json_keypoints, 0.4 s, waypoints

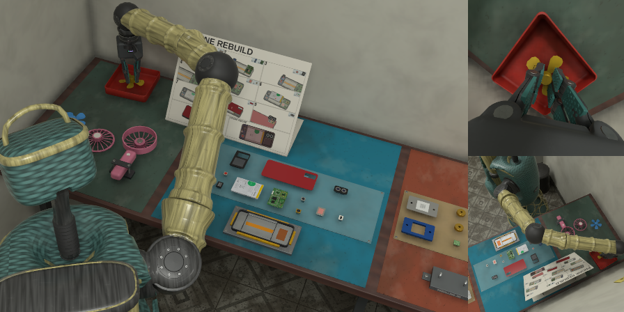R 938 -204 52, 0 -1 -100, 0 100 -1, 18. Base. Camera -806 -106 1388, 69 -19 -70, -21 -98 6
{"arm": {"points": [938.0, -203.3, 172.1, 937.8, -223.1, 52.2, 937.8, -185.3, 51.9]}, "base": [0.0, 0.0, 0.000]}

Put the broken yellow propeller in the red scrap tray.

{"arm": {"points": [938.6, -203.2, 155.4, 938.4, -214.6, 35.5, 938.4, -193.6, 35.3]}, "base": [-0.1, 0.0, 0.000]}
